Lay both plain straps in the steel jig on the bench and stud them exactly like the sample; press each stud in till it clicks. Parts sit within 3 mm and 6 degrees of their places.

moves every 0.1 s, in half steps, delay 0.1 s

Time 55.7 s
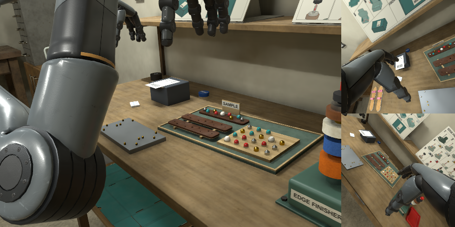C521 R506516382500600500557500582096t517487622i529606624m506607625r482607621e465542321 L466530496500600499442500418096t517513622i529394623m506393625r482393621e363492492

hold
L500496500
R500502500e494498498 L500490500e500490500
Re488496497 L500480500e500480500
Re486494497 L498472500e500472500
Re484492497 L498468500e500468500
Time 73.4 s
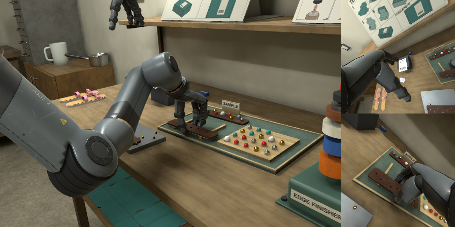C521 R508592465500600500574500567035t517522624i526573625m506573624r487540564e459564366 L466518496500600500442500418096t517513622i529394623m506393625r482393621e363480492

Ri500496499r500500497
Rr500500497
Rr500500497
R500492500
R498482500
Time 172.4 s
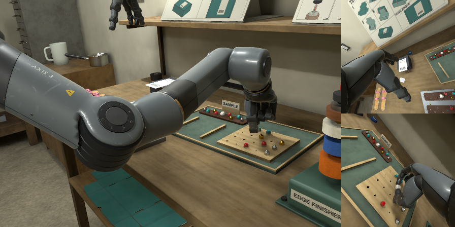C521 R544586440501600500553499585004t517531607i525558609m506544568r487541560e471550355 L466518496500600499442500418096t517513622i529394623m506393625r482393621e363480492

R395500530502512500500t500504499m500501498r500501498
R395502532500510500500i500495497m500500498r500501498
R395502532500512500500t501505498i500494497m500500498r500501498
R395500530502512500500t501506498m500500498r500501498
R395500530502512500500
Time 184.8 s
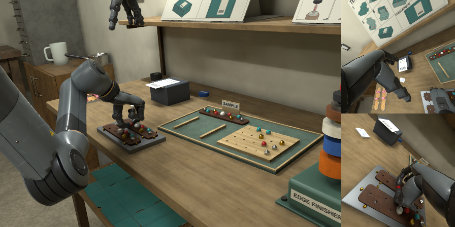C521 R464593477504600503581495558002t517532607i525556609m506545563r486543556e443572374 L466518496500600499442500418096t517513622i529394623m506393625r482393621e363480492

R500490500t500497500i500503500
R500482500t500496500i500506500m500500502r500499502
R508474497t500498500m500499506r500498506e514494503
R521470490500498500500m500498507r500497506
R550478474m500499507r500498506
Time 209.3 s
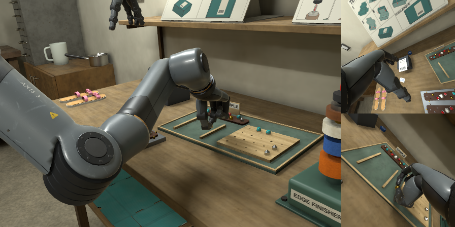C521 R516586449502600502563497578000t517534607i525556609m506544563r487542557e462558350 L466518496500600499442500418096t517513622i529394623m506393625r482393621e363480492

R399500540500510500500
R399500540500510500500e478524522
R398500542500510500500
R398500542500510500500
R398500542502510500500
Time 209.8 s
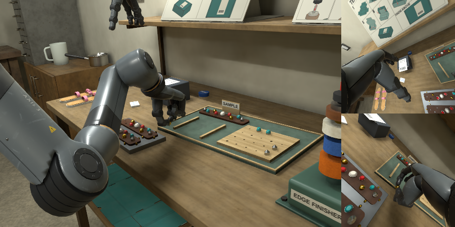C521 R488586461503600502570497571000t517534607i525556609m506544563r487542557e455565356 L466518496500600500442500418096t517513622i529394623m506393625r482393621e363480492

R399500540502510500500
R397500540500512500500
R399500540500512500500
R407504537500510500500e474514550
R419508532500510500500
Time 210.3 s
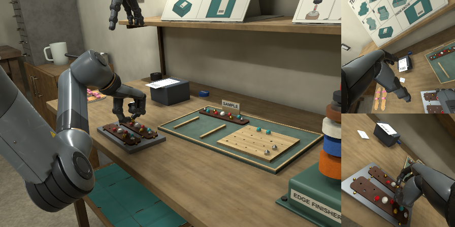C521 R461587471504600503578495563000t517534607i525556609m506544563r487542557e446571369 L466518496500600500442500418096t517513622i529394623m506393625r482393621e363480492

R446516522500508500500
R471520512500506500500
R490514503
R498506500
hold
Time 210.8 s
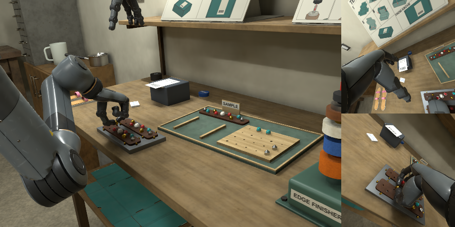C521 R453590475504600503581495559000t517534607i525556609m506544563r487542557e442573374 L466518496500600500442500418096t517513622i529394623m506393625r482393621e363480492

hold
R498504500t501506497i500493495m500501500r500501500
R496510502t501509497i499491494
R498516500t501509496i499490494
R500516500t501507498i499492496
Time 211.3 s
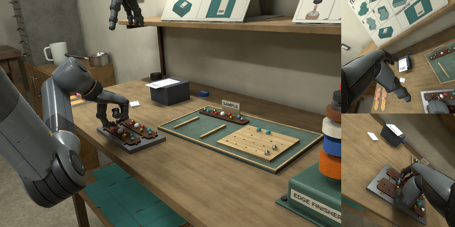C521 R452592475504600503581495559000t516534607i525556609m506545563r486543557e442573373 L466518496500600500442500418096t517513622i529394623m506393625r482393621e363480492

Rt501504499i499495497r500500499
hold
hold
R500506500
R500510500
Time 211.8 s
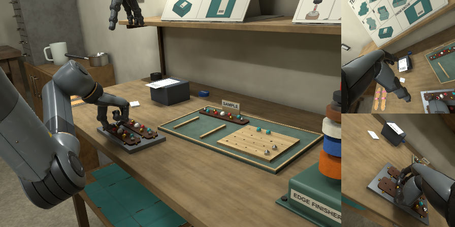C521 R453593475504600503581495559000t516534608i525556609m506545563r486543556e442573373 L466518496500600500442500418096t517513622i529394623m506393625r482393621e363480492

R500510500t502505498i500495497r500500501
R500508500500500500500t502506498i500493497
Rt502507497i499492496
Rt502508497
Rt502507498i500493497
R500504500t501502499i500498499
R500500500t500499500i500501500
R500498500t500498500
R500496500t500497500i500502500
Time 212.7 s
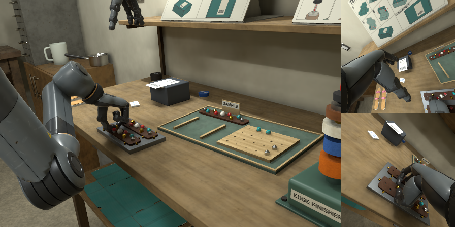C521 R453594475504600503581495559001t516533607i525556609m506545563r486543557e442573373 L466518496500600500442500418096t517513622i529394623m506393625r482393621e363480492

R500490500t500497500i500503500
R500482500t500496500i500506500m500500502r500499501
R508474499t501498500m500499506r500499505
R522470496m500500506r500499505
R553478488500498500500m500500506r500499505
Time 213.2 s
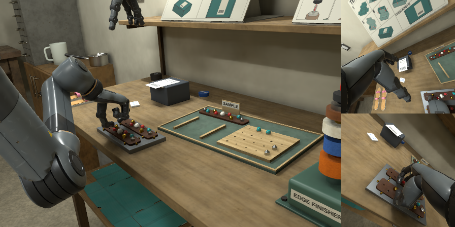C521 R454589475504600503581495559008t516529607i525563609m506544567r487542560e443573374 L466518496500600500442500418096t517513622i529394623m506393625r482393621e363480492

R584488480i500501500m500500506r500499505e536484477
R598496478498498502500r500499504
R600498478498496502500t500500501
R598500480r500500501
R596500479500498500500r500500501
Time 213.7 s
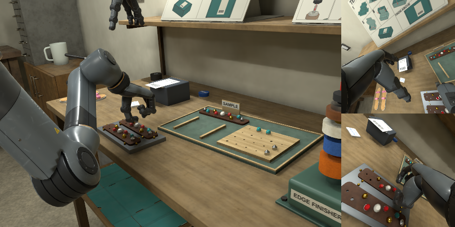C521 R477587469503600502579497561008t517529607i525564609m506544574r487540566e452568367 L466518496500600500442500418096t517513622i529394623m506393625r482393621e363480492

R596500477500498500500
R598498478500498500500
R600500478500498500500
R598500480500496500500e533474489
R596500477e533472493
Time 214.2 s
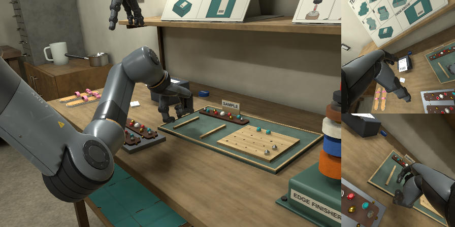C521 R504587464502600501577498563008t517529608i525564609m506544574r487540567e460562363 L466518496500600500442500418096t517513622i529394623m506393625r482393621e363480492

R598498478500498500500
R598498478500498500500
R598500478500498500500
R596500477500498500500
R598500478500498500500
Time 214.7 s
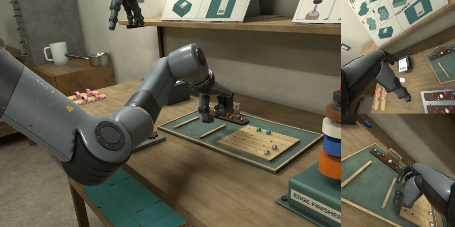C521 R531587458501600501576499565008t517529608i525564609m506544574r487540567e468555365 L466518496500600500442500418096t517513622i529394623m506393625r482393621e363480492

R598500478498498500500
R592502479498498500500
R569512485
R541518491500498498500
R516514495
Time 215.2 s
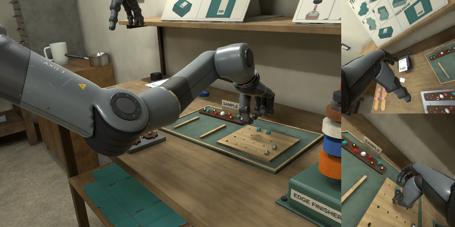C521 R554589453500600500574500567008t517529608i525564609m506544574r487540567e474547372 L466518496500600500442500418096t517513622i529394623m506393625r482393621e363480492

hold
hold
hold
R500500500
hold
R500508500
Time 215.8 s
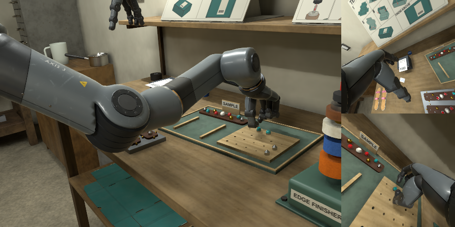C521 R555590452501600500574500567008t517529608i525564609m506544574r487540567e474547372 L466518496500600500442500418096t517513622i529394623m506393625r482393621e363480492

R502522500
R502526500t501504500i500495500
R500516500
R500508500t500504500i499495500
Ri500495500
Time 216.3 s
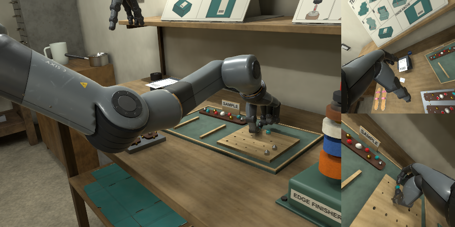C521 R556594452501600500574500567004t517532608i525560609m506544574r487540567e473548373 L466518496500600499442500418096t517513622i529394623m506393625r482393621e363480492

Rt500502500i500495500
Rt500498499i500499499
Rt501501498i500498498m500500499r500500499
Rt501504497i500496497m500500497r500500497
Rt501506498
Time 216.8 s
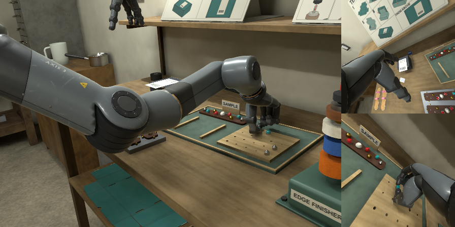C521 R556594452501600500574500567002t517532607i525556609m506544574r487540566e473548373 L466518496500600500442500418096t517513622i529394623m506393625r482393621e363480492

Rt501506498i500494497m500500497r500500497
Rm500500497r500500497
Rm500500497r500500497
Rt501504499i500495498m500500497r500500497
R498494500t501502500i500496499m500500497r500500497
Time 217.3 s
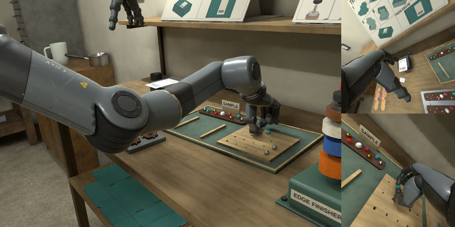C521 R556594452501600500574500567000t517533607i525556609m506544569r487540562e473548373 L466518496500600500442500418096t517513622i529394623m506393625r482393621e363480492

R498488500i500497499m500500497r500501498
R498478500i500497498m500500499
R494468502r500501500
R471468508500502500500t500504499i500496498m500500501
R438476519r500500501
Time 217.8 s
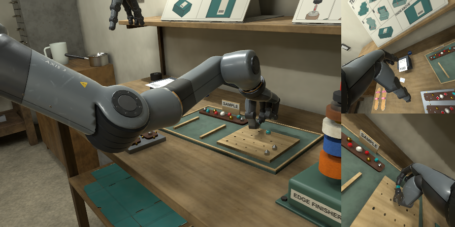C521 R555590453501600500574500567001t517533608i525556609m506544566r487541559e474548372 L466518496500600499442500418096t517513622i529394623m506393625r482393621e363480492

R413486529500502500500
R405494533502502500500i500495497m500500499r500501500
R401500532502502500500t501505498i499494497r500501498e475528484
R401500532500502500500m500501498
R403500533500504500500t501506497i499493496m500501498
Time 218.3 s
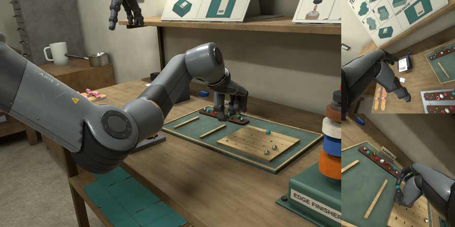C521 R530586461502600501576498565000t517533608i525556609m506544566r487542558e466556366 L466518496500600499442500418096t517513622i529394623m506393625r482393621e363479492

R403502533r500500499
R403500533500502500500m500500499
R403500533500502500500t502506498
R403500533500502500500
R403500531500502500500
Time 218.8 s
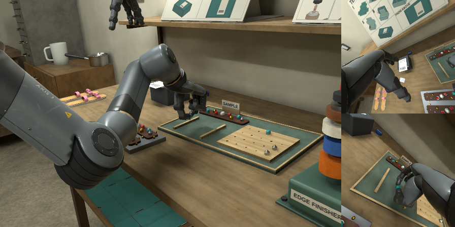C521 R504587469502600501578497563001t516533608i525556609m506545564r487542557e459563369 L466518496500600499442500418096t517513622i529394623m506393625r482393621e363480492

R403500531500504500500e476518520
R403500533
R403498533502502500500
R403500533502502498500
R405502531500502498500
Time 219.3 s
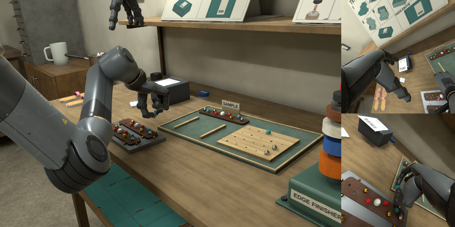C521 R477586478503600503579496561001t517533608i525556609m506545564r487542557e451568376 L466518496500600500442500418096t517513622i529394623m506393625r482393621e363480492

R411504529500504500500
R432512523e478506524
R459520513
R481518507500500500500
R494510502t501504499i499495497r500501499
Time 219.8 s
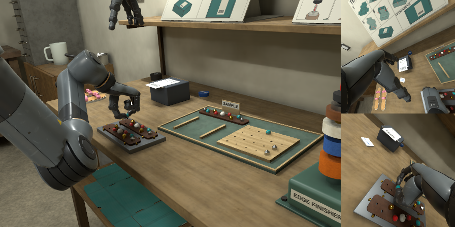C521 R459590484504600502581495559001t517533608i525556609m506545564r487542557e445570382 L466518496500600499442500418096t517513622i529394623m506393625r482393621e363480492

Rt501503499i500496497m500500501r500500501
Rm500500502
Rr500499502
R500502500t501504499i499495497
R498506500t501505499
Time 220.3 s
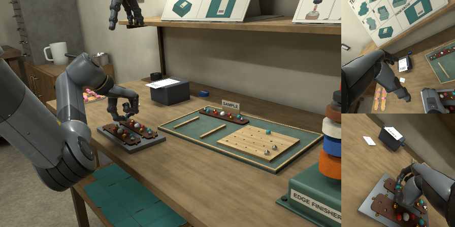C521 R459590484504600503581495559001t517533608i525556609m506545566r487542558e445570382 L466518496500600499442500418096t517513622i529394623m506393625r482393621e363480492

R496510502m500500499r500501499
R498514502
R500512500m500500498
R500506498i499494496r500500499
hold
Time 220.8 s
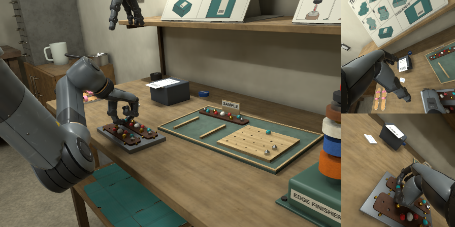C521 R459593484504600503581495559001t517533608i525556609m506545564r486543557e444571381 L466518496500600499442500418096t517513622i529394623m506393625r482393621e363480492

hold
R500504500
R500510500
hold
Rt502506498i500493497
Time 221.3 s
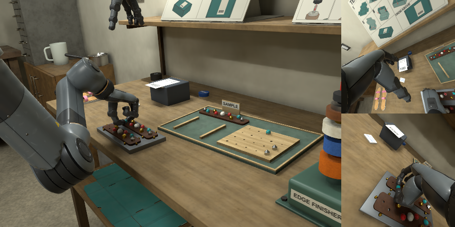C521 R459594484504600503581495559001t517533608i525556609m506545564r486543557e444571381 L466518496500600500442500418096t517513622i529394623m506393625r482393621e363480492

Rt502507497i499492496
Rt502508497i499491495
Rt502506497i500493496
R500504500t501502499i500498499
R500500500t500499500i500501500
R500498500t500499500i500502500
R500494500t500498500i500502500
R500488500t500497500i500503500
R502482498t500495500i500506500m500500502r500499501
R508476497t500498500m500499505r500499505
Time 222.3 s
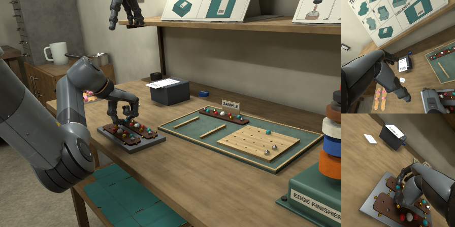C521 R459592484504600503581495559004t517531608i525559609m506545564r486543557e444571381 L466518496500600499442500418096t517513622i529394623m506393625r482393621e363480492

R521470494m500498507r500499505
R552476482500498500500t501501500m500499507r500499506
R583486470m500500506r500499505
R595494463500498502500r500499504e537486461
R597498461498496502500
